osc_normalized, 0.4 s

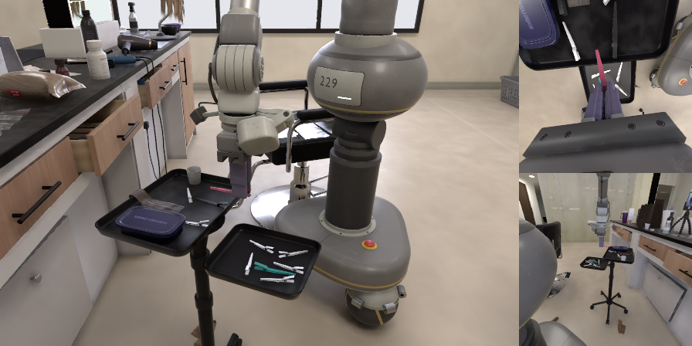R 591 76 658, 0 0 -100, -91 -41 0, 8. Camera 1016 514 993, -66 -61 -44, -68 74 0

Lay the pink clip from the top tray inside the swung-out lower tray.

[-0.095, 0.163, -0.173, -0.003, -0.002, -0.453, 0.89]
